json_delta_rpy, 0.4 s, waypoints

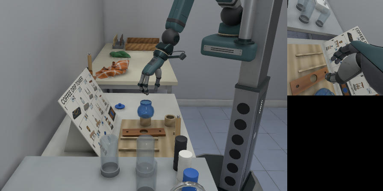R 198 530 229, 0 0 -100, 27 96 0, 39, tips 15 20 124, 24 73 126, 7 73 125. Base. Camera -342 1360 600, 53 -76 -37, -82 -58 2

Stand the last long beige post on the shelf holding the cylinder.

{"arm": {"position": {"x": -157.7, "y": 29.6, "z": -35.5}, "rotation": {"roll": 0.0, "pitch": 0.1, "yaw": 15.9}, "thumb": {"thumb_x": 0.1, "thumb_y": -0.5, "thumb_z": 0.0}, "index": {"index_x": 0.0, "index_y": -0.1, "index_z": 0.0}, "middle": {"middle_x": 0.0, "middle_y": -0.1, "middle_z": 0.0}}}
